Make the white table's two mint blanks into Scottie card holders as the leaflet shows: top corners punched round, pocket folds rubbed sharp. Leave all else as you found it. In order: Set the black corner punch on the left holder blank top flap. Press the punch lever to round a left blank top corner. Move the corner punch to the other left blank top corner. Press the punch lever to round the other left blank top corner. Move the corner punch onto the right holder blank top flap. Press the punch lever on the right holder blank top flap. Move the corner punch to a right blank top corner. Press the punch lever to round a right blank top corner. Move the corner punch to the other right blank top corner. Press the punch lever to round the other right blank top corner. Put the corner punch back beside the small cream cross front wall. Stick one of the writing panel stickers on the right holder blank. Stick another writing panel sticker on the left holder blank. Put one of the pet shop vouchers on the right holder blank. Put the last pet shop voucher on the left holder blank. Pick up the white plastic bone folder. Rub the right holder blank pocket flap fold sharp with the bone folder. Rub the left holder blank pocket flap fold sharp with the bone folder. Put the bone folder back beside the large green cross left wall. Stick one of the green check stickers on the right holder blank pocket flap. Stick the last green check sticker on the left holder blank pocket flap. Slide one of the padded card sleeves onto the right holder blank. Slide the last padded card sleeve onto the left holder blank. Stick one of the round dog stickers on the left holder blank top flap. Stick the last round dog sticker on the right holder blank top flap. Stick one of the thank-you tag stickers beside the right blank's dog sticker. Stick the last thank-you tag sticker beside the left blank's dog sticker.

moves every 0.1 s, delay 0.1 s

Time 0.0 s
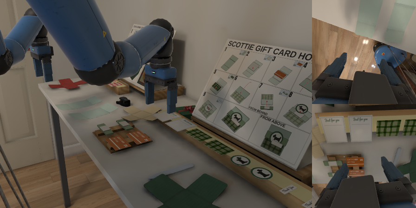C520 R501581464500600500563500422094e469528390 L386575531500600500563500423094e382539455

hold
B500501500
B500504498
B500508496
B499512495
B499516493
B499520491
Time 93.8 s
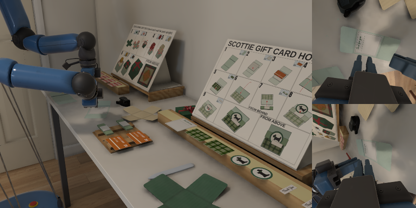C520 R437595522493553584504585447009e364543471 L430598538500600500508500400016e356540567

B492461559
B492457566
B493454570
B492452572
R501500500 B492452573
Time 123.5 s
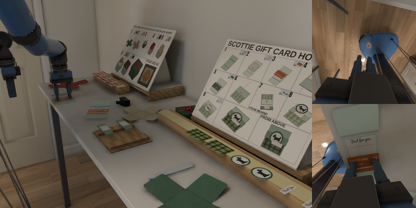C520 R390611573500600500587500549046e389525498 L345598544500600500551500414016e283536494

hold
hold
L505501512496499497484
L511501526491497493500
L517502540486495490500
L521502549483495488500
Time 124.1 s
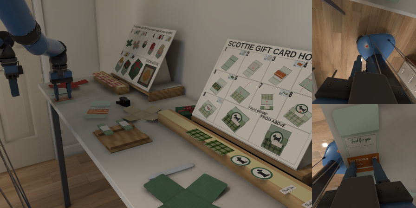C520 R390611573500600500587500549046e389524499 L347598549506600494552492415016e291538494

L522501555482495487500
L522500557481494486500
L522500556481494486500
L523501552482494487500
L526505536485495489500
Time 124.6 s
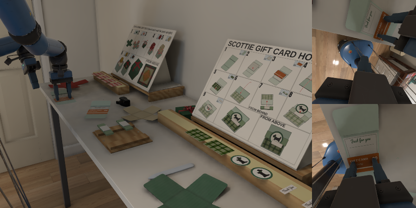C520 R390611573500600500587500549046e389524498 L358599576530589465554454429000e315544525

L529510517489496492500
L529515502492497494500
L528517494494498495500
L522517491496499497500
L514515491
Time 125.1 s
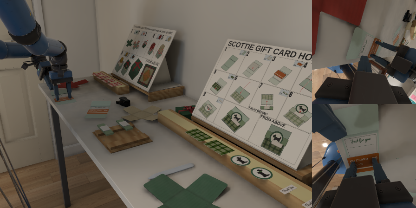C520 R390611573500600500587500549046e389524499 L373604588547571448548430447000e322538547

L506511493
L502508496
hold
L500502500
hold
